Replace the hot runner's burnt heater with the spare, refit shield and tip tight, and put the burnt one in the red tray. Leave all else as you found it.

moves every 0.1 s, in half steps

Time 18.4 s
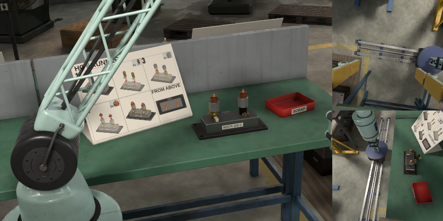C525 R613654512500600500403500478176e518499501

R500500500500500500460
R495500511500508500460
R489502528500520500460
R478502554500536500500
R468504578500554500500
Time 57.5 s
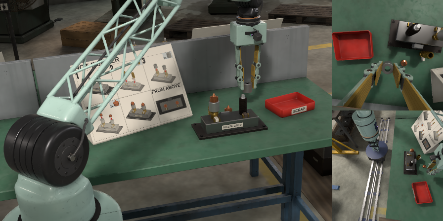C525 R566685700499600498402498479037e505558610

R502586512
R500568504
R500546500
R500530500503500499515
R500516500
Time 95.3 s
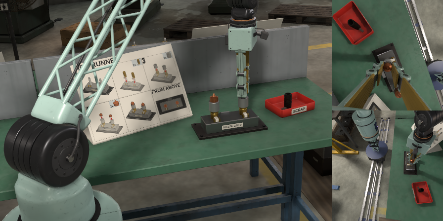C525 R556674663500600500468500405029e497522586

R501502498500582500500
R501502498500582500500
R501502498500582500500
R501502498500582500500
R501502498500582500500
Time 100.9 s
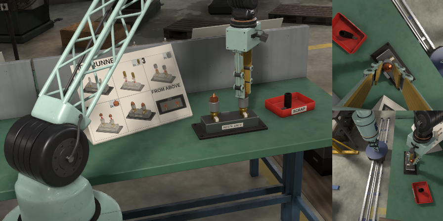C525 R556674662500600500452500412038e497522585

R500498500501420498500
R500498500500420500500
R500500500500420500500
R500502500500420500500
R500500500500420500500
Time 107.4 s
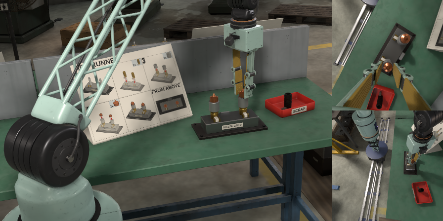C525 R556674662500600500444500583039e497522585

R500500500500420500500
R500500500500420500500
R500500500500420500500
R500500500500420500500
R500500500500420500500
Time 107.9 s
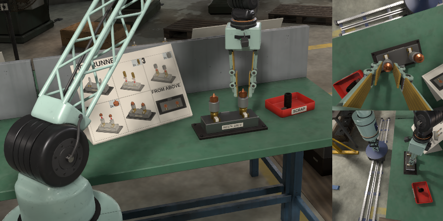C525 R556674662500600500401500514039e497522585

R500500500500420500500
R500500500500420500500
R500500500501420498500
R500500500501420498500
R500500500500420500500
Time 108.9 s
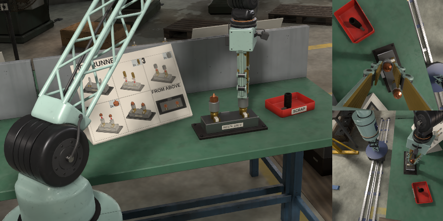C525 R556674662500600500480500402039e497522585

R500500500500420500500
R500500500500420500500
R500500500500420500500
R500500500500420500500
R500500500500426500483
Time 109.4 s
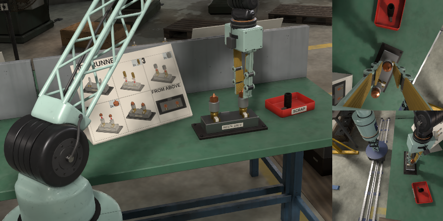C525 R556674662500600500552500415039e497522586

R500500500500456500500
R500500500500486500500
hold
hold
hold
R501500498500508500490
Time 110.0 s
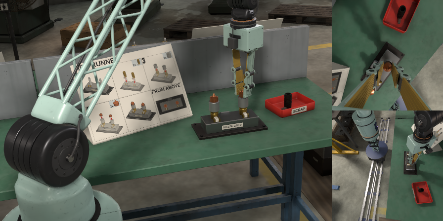C525 R556674663500600500562500422028e497522586

R501500498500538500500
R501500498500568500500
R501500498500580500500
R501500498500582500500
R501500498500582500500
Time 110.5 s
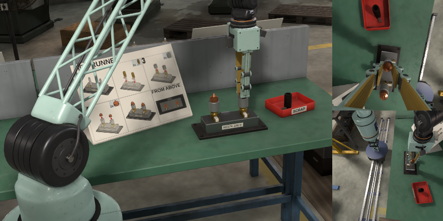C525 R556674663500600500512500401028e497522586

R501500498500582500500
R501500498500584500500
R501500498500584500500
R501500498500582500500
R501500498500582500500
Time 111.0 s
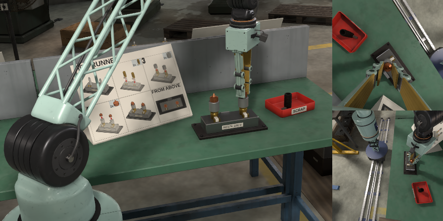C525 R556674663500600500441500419028e497522586

R501500498500584500500
R501500498500582500500
R501500498500582500500
R501500498500582500500
R501500498500582500500
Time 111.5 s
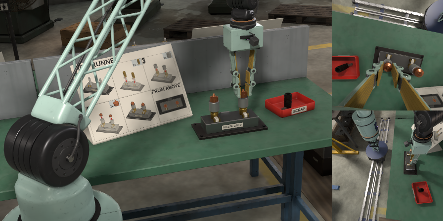C525 R556674663500600500403500474028e497522586

R501500498500584500500
R501500498500584500500
R501500498500582500500
R501500498500582500500
R501500498500582500500
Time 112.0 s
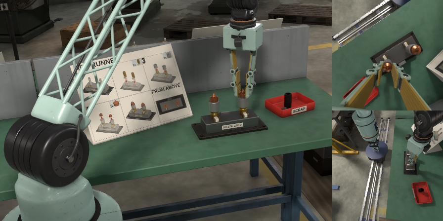C525 R556674663500600500416500554028e497522586

R501500498500584500500
R501500498500582500500
R501500498500582500500
R501500498500582500500
R501500498500584500500
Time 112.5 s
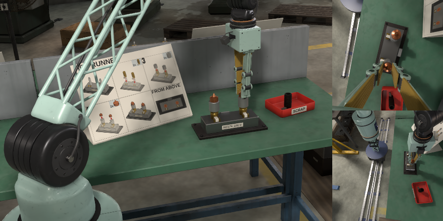C525 R556674663500600500476500597028e497522586

R501500498500584500500
R501500498500582500500
R501500498500582500500
R501500498500582500500
R501500498500582500500
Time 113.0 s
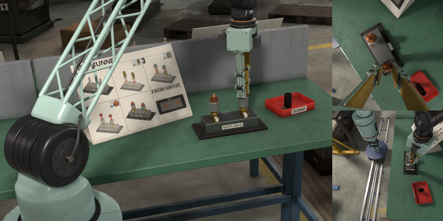C525 R556674663500600500549500587028e497522586

R501500498500582500500
R501500498500574500510
R501500498500544500500
hold
hold
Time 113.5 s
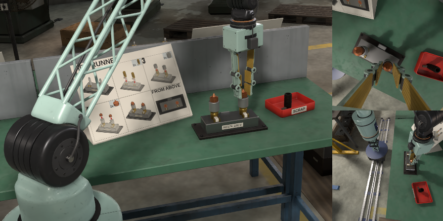C525 R556674662500600500584500554038e497522586

hold
hold
R500500500500466500500
R500500500500434500500
R500500500500420500500
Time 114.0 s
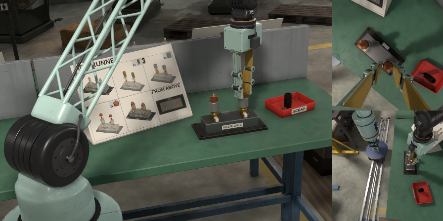C525 R556674662500600500564500577038e497522586

R500500500500420500500
R500500500500418500500
R500500500500418500500
R500500500500420500500
R500500500500420500500
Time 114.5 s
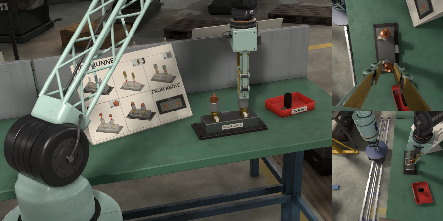C525 R556674662500600500501500600038e497522586

R500500500500420500500
R500500500500420500500
R500500500500420500500
R500500500500420500500
R500500500500420500500
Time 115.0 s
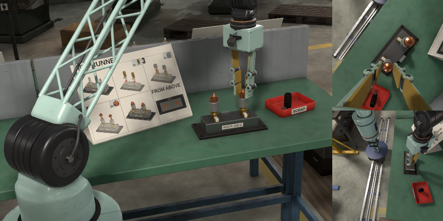C525 R556674662500600500427500568038e497522585

R500500500500420500500
R500500500500420500500
R500500500500420500500
R500500500500418500500
R500500500500418500500
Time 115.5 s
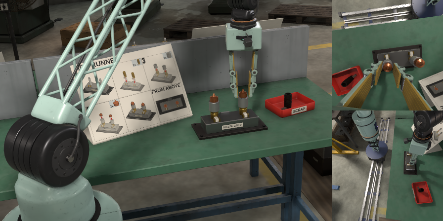C525 R556674662500600500400500499038e497522585

R500500500500420500500
R500500500500420500500
R500500500500420500500
R500500500501420498500
R500500500501420498500
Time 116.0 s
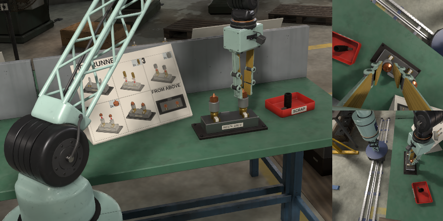C525 R556674662500600500428500431038e497522585

R500500500500420500500
R502502501500420500500
R500502500500420500500
R500498500500420500500
R500498500500420500500
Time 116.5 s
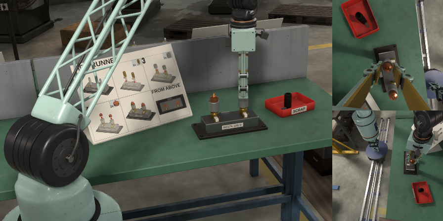C525 R556674662500600500495500400038e497522585

R500500500500420500500
R500500500500420500500
R500500500500420500500
R500500500500426500476
R500500500500456500500
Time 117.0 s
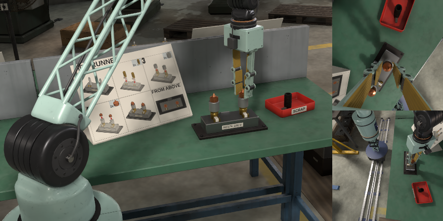C525 R556674662500600500561500421038e497522586

R500500500500486500500
hold
R501500498
hold
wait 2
R501500498500534500500
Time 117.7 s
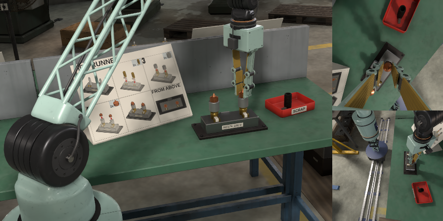C525 R556674663500600500562500422028e497522586

R501500498500568500500
R501500498500582500500
R501500498500582500500
R501500498500582500500
R501500498500582500500
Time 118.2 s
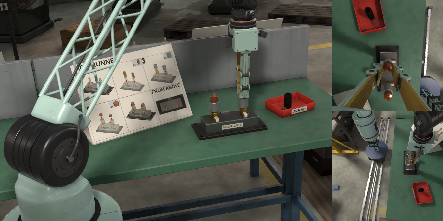C525 R556675663500600500498500400028e497522586

R501500498500582500500
R501500498500584500500
R501500498500582500500
R501500498500582500500
R501500498500582500500
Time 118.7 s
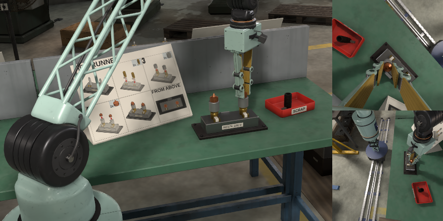C525 R556675663500600500436500423028e497522586

R501500498500582500500
R501500498500582500500
R501500498500584500500
R501500498500582500500
R501500498500582500500
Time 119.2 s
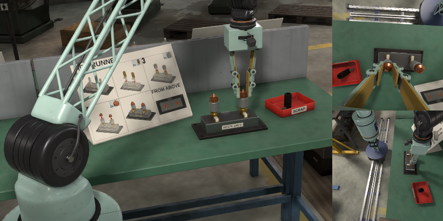C525 R556675663500600500400500495028e497522586

R501500498500582500500
R501500498500584500500
R501500498500584500500
R501500498500582500500
R501500498500582500500
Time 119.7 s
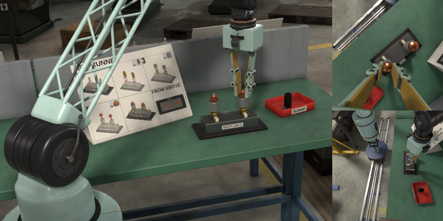C525 R556675663500600500419500559028e497522586

R501500498500582500500
R501500498500582500500
R501500498500584500500
R501500498500584500500
R501500498500582500500
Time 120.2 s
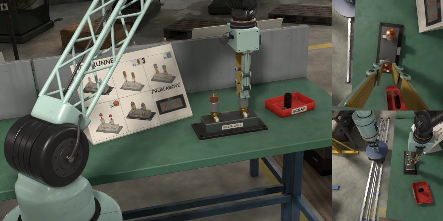C525 R556675663500600500490500599028e497522586

R501500498500582500500
R501500498500582500500
R501500498500582500500
R501500498500582500500
R501500498500584500500
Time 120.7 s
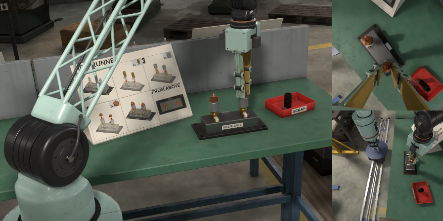C525 R556675663500600500560500580028e497523586

R501500498500584500500
R501500498500582500500
R501500498500584500500
R500500500500494500500
hold
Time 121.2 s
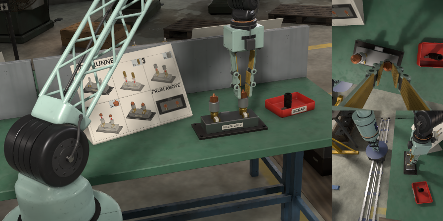C525 R556675662500600500593501537029e498523586

hold
hold
hold
R500500500501516498500
R500500500501536498500
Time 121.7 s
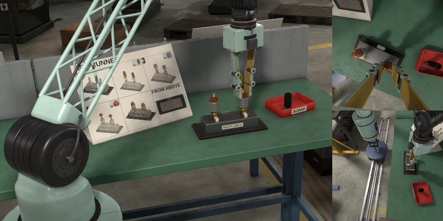C525 R556675662500600500589500545028e497522586

R500500500500550500500
R500500500500550500515
R500500500500532500500
hold
hold
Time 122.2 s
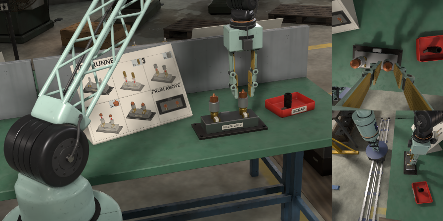C525 R556675662500600500599500516044e497522586

hold
hold
R500484500500500500511
R500464500500500500540
R498438499500500500540
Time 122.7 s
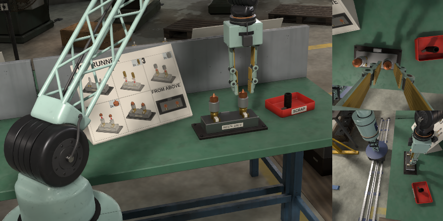C525 R556671662500600500599500516044e496521585

R497422497500500500540
R491406490500500500540
R486404481499500502540
R480410475499500502527
R477422471
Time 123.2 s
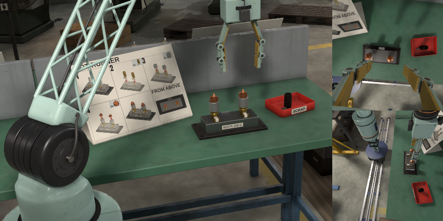C525 R554648659501600501599499516110e489509575

R479442472
R484462481
R492484488
hold
hold
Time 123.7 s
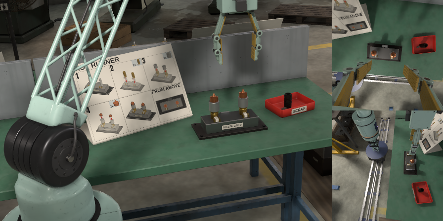C525 R550639654500600501599499516110e485503569

hold
hold
R500500500
hold
hold
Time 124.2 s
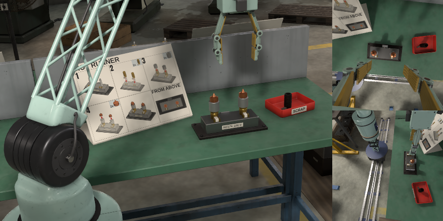C525 R550639654500600500599500516110e485503570

hold
hold
hold
hold
hold
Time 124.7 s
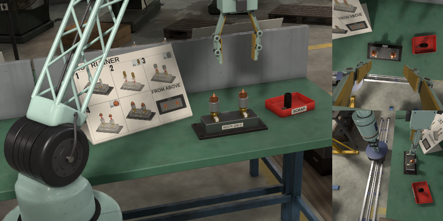C525 R550639654500600500599500516110e485503570

done
